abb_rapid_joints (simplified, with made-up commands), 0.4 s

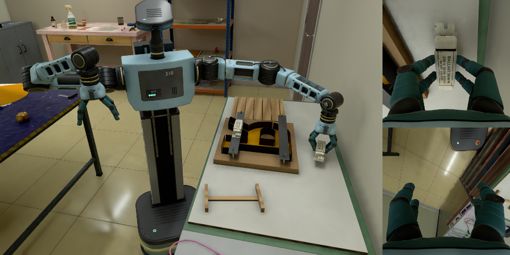R joints 129 73 -96 125 -62 109 146, 338 -268 316, 0 0 -100, 0 100 0, 112, tips 19 -66 131, 19 66 131, -19 66 131, -19 -66 131. L joints 86 73 -99 50 -83 79 26, 442 638 74, 0 0 -100, 65 76 0, 30, tips 19 22 130, 19 -24 131, -19 -24 131, -19 23 130. Torso joints 692. Base. Camera 1315 -144 794, -84 19 -50, 24 97 -3
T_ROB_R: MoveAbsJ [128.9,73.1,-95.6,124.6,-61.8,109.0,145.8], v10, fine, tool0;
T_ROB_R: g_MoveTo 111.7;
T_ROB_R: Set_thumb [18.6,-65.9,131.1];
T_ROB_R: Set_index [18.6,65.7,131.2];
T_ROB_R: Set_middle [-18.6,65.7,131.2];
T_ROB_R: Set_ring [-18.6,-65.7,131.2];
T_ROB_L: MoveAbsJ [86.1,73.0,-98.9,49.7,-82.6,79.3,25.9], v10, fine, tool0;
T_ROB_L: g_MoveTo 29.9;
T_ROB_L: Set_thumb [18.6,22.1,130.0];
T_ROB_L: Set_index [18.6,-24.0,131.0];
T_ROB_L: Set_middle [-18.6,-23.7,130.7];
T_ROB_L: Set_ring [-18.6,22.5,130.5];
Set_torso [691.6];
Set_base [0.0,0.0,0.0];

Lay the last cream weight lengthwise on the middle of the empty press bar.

T_ROB_R: MoveAbsJ [129.0,73.2,-95.6,124.8,-61.7,109.1,145.8], v10, fine, tool0;
T_ROB_L: MoveAbsJ [95.6,84.2,-95.2,68.5,-89.6,90.3,36.8], v200, fine, tool0;
T_ROB_L: g_MoveTo 15.1;
T_ROB_L: Set_thumb [18.5,-5.7,116.5];
T_ROB_L: Set_index [18.6,20.4,104.2];
T_ROB_L: Set_middle [-18.6,20.5,104.0];
T_ROB_L: Set_ring [-18.6,-19.6,104.9];
